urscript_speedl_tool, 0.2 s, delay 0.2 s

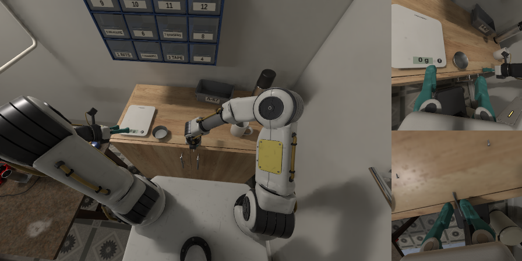R -9 668 357, 1 98 20, 100 0 -7, 13. L -333 536 362, 58 58 57, 82 -39 -43, 72. Camera 693, 0 83 55, 100 0 0

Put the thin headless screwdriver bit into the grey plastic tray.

speedl(in_tool([-0.054, 0.008, 0.021, 0.04, 0.67, -0.07]), a=5) # right
rq_move(209) # right
speedl(in_tool([0.000, 0.000, 0.000, 0.00, 0.00, 0.00]), a=5) # left
rq_move(0) # left
